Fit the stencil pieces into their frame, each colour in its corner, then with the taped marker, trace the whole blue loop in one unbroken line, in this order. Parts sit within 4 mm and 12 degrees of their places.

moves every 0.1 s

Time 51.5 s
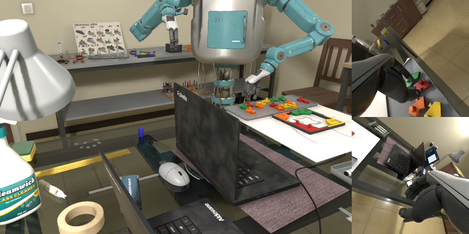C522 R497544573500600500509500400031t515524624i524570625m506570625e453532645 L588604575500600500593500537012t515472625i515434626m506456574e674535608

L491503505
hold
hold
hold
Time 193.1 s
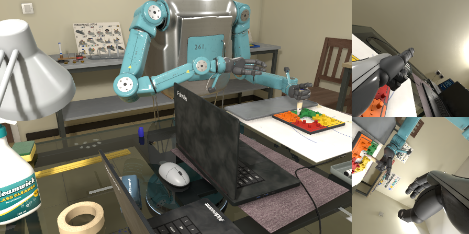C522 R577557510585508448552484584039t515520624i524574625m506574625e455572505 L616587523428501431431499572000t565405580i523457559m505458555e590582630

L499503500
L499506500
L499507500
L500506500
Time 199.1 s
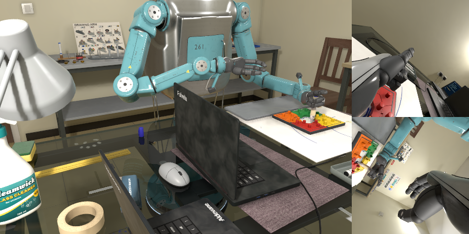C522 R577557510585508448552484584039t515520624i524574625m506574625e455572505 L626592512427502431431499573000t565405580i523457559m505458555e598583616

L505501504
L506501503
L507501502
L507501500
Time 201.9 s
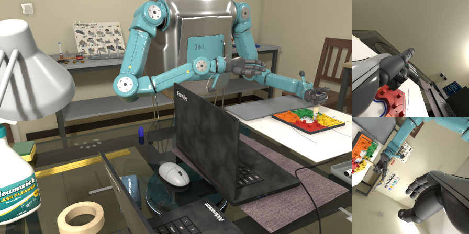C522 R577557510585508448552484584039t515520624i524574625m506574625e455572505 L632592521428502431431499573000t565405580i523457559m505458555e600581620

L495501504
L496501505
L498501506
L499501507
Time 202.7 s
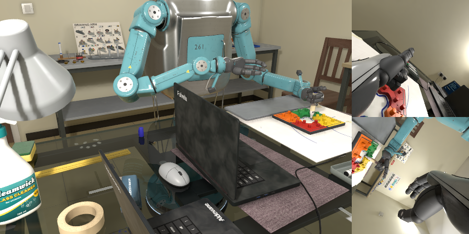C522 R577557510585508448552484584039t515520624i524574625m506574625e455572505 L631592525427502431431499573000t565405580i523457559m505458555e598581624

L502501507
hold
L501501503
L500501501
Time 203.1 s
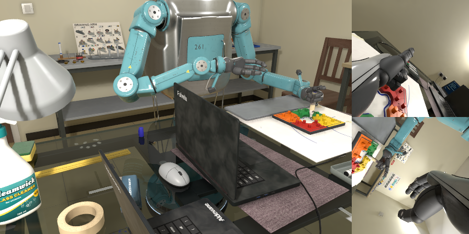C522 R577557510585508448552484584039t515520624i524574625m506574625e455572505 L632592527428502431431499572000t565405580i523457559m505458555e598581626

hold
hold
L500501502
L499501504
L498501505
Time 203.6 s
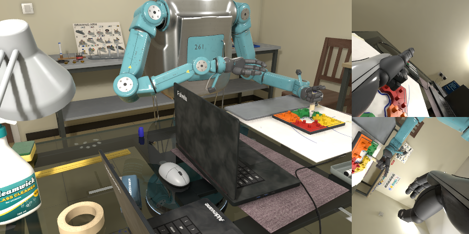C522 R577557510585508448552484584039t515520624i524574625m506574625e455572505 L632592528427502431431499573000t565405580i523457559m505458555e598581626

L497501506
L497501506
L497501505
L496501504
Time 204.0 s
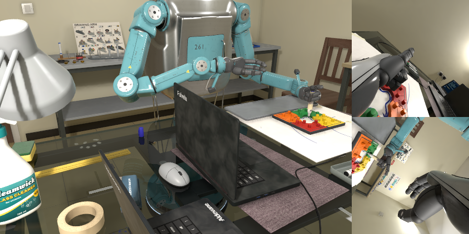C522 R577557510585508448552484584039t515520624i524574625m506574625e455572505 L630592530427502431431499573000t565405580i523457559m505458555e596581628

L494501504
L493501502
L493500500
L492501498
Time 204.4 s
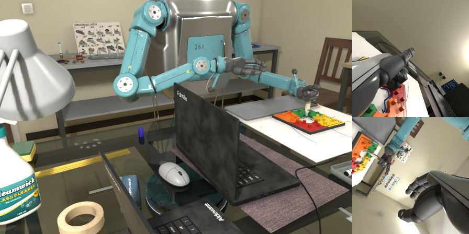C522 R577557510585508448552484584039t515520624i524574625m506574625e455572505 L628592531428502431431499572000t565405580i523457559m505458555e595581630

L493501497
L494501496
L494501496
L495501495
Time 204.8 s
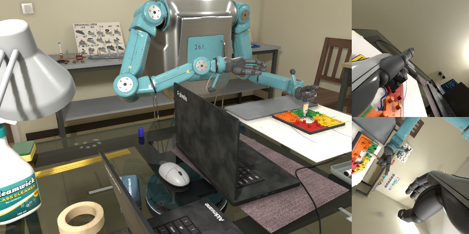C522 R577557510585508448552484584039t515520624i524574625m506574625e455572505 L625592529428502431431499572000t565405580i523457559m505458555e593582630

L495501495
L495500495
L496500495
L496501495
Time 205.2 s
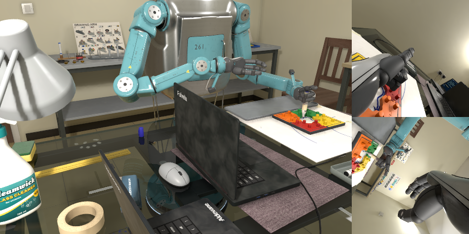C522 R577557510585508448552484584039t515520624i524574625m506574625e455572505 L624592528427502431431499573000t565405580i523457559m505458555e592582629

L497501495
L496501497
L495501498
L494501499
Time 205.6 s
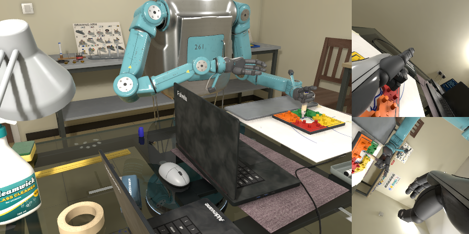C522 R577557510585508448552484584039t515520624i524574625m506574625e455572505 L622592526428502431431499572000t565405580i523457559m505458555e592583628

L493501499
L493501500
L494500501
L494501501
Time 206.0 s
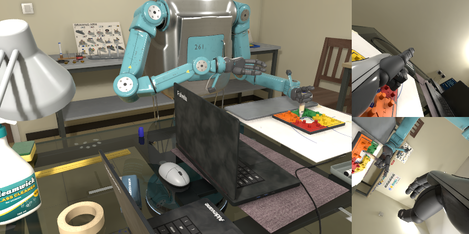C522 R577557510585508448552484584039t515520624i524574625m506574625e455572505 L620592526428502431431499572000t565405580i523457559m505458555e590583629

L494501501
L493501501
L493501500
L493501499
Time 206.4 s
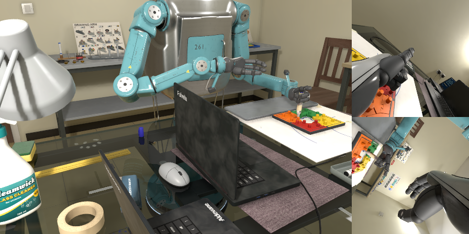C522 R577557510585508448552484584039t515520624i524574625m506574625e455572505 L617592526428502431431499572000t565405580i523457559m505458555e588583630

L493501498
L494501496
L497501494
L498500494
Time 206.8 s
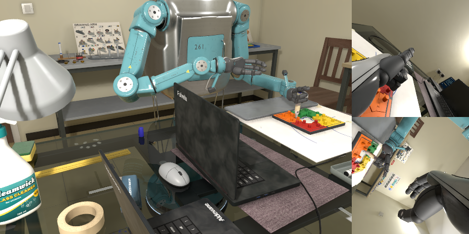C522 R577557510585508448552484584039t515520624i524574625m506574625e455572505 L615592525428502431431499572000t565405580i523457559m505458555e587583630

L498500494
L496501495
L495501497
L496501498
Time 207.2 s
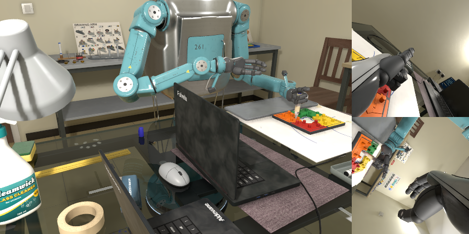C522 R577557510585508448552484584039t515520624i524574625m506574625e455572505 L614592523428502431431499572000t565405580i523457559m505458555e587583629

L500500496
L502500496
hold
hold
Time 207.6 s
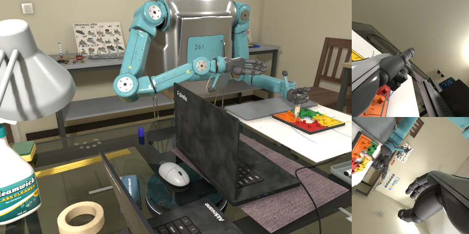C522 R577557510585508448552484584039t515520624i524574625m506574625e455572505 L614592522428502431431499572000t565405580i523457559m505458555e587584628

hold
Rt500503500m500499500 L500499501
Rt500508499i499497500m500497499 L500497502
Rt500503500i500499500m500499500 L501493502
Rt500507499i499496500m500496500 L501489501
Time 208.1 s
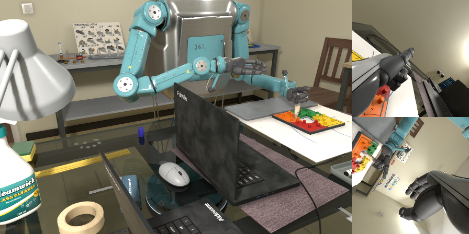C522 R577557510585508448552484584033t515525624i524572625m506572625e455572505 L614590522428502431431499572000t565405580i523457559m505458555e587583629

Rt500497500i500500501m500500501 L500484500
Ri500500501 L497478498
Ri500501500 L488468489500503500500
L477458479500506500500
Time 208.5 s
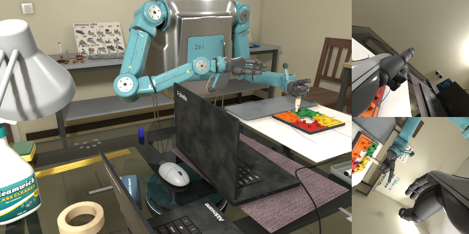C522 R577557510585508448552484584034t515523624i524572626m506572626e455572505 L613583522427502431431499573000t565405580i523457559m505458555e590582630

L468454472500508500500
L463455469500509500500
L461455468500510500500
R500500499 L461455468500510501500
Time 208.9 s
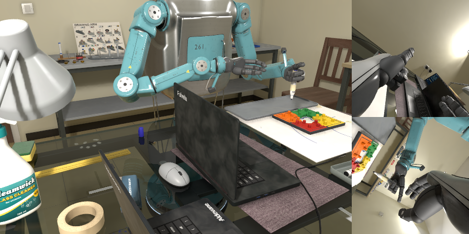C522 R577557510585508448552484584035t515522624i523572625m506572626e455572505 L597562508418502442442499582000t565405580i523457559m505458555e600581622

R499496496498500500500 L461455468500510501500e510499454
R498490492495500501500 L461454469500510500500e506497448
R497481487491500501500 L463455470500510500500
R496476483489500501500 L466459473500509500500
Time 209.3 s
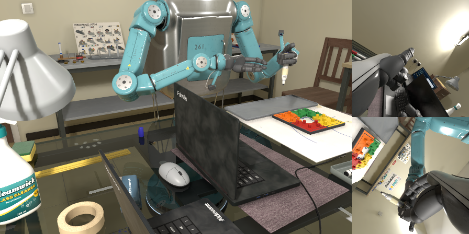C522 R577553507585505448553490585035t515522624i523572625m506572626e455569500 L580543496411501455455498589000t565405580i523457559m505458555e603580601

R496478485490500501500 L475469480500506500500
R497485490493500501500 L484480487500504500500e505491477
R499493495 L493491494e506494490
R500497498499500500500
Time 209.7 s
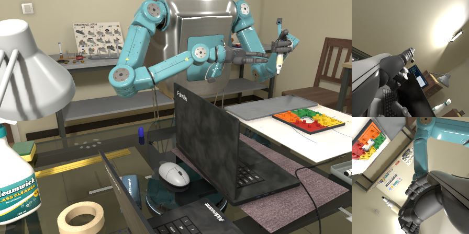C522 R575546502585501447553500585035t515522624i523572625m506572626e455563494 L572533490408501462462498592000t565405580i523457559m505458555e605576590

L500500500
R500500500
hold
R502500499
R506500497
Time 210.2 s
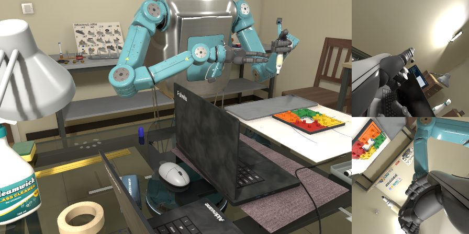C522 R576546502585500447553500585035t515522624i523572625m506572626e455563493 L572533490408501461461498592000t565405580i523457559m505458555e605576590

R510500494
R515500491
R517500489
R517500489
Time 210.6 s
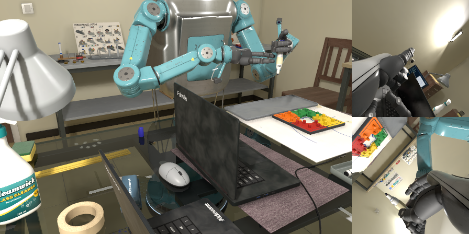C522 R581546498585500447553500585035t515522624i523572625m506572626e460562491 L572533490408501461461498592000t565405580i523457559m505458555e605576590

R515500491
R511500493
R507500495
R504500497
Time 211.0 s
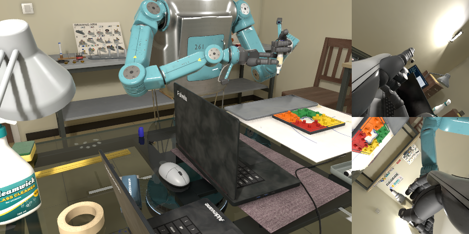C522 R586546495585500447553500585035t515522624i523572625m506572626e464560489 L572533490408501461461498592000t565405580i523457559m505458555e605576590

hold
R501500500
hold
hold
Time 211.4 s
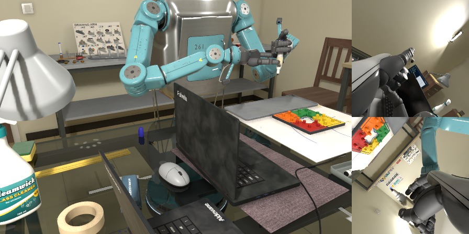C522 R587546495585500447553500585035t515522624i523572625m506572626e465560488 L572533490408501461461498592000t565405580i523457559m505458555e605576590

hold
Rt500504501i500495500m500494500
hold
Rt500504500i500495500m500494500
Rt500506500i500495500m500494500
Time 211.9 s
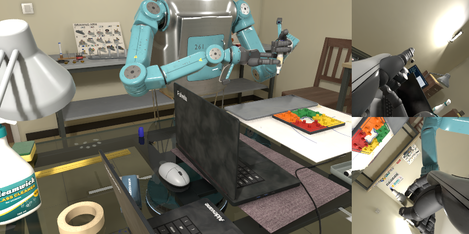C522 R587546495585500447553500585025t515526625i523567626m506566626e465560488 L572533490408501461461498592000t565405580i523457559m505458555e605576590

Ri500495500m500494500
Rt500505500i500495500m500494500
Rt500505500i500494500m500499500
Rt500505500i500494500m500500499
